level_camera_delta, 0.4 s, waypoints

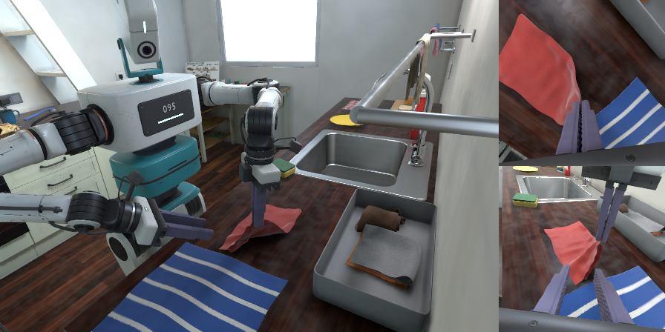R -139 442 569, 74 53 41, 48 0 -88, 42. L -6 446 596, -7 100 -3, 35 0 -94, 3. Base. Camera 1444, -3 44 90, 100 6 0

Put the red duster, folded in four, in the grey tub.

R500500500500500500500 L493472550498507507497 B500500500
